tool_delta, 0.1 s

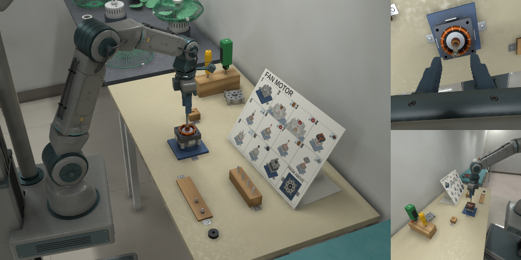R -38 930 1415, 1 100 0, 23 0 -97, 40. Base. Camera 1112, -1 59 81, 100 1 0

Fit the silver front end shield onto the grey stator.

R500500500500500500500 B504500502
